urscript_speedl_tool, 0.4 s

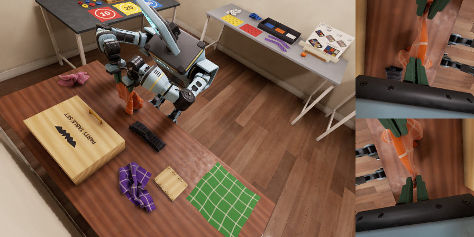R -212 817 912, 14 98 -12, -66 0 -76, 10. L -133 815 849, -15 98 13, 64 0 77, 2. Base. Camera 1005, 15 76 63, 98 -19 0

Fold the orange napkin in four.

speedl(in_tool([0.000, 0.000, 0.000, 0.00, 0.00, 0.00]), a=5) # right
rq_move(242) # right
speedl(in_tool([0.000, 0.000, 0.000, 0.00, 0.00, 0.00]), a=5) # left
rq_move(172) # left
set_base([0.000, 0.000, 0.000])
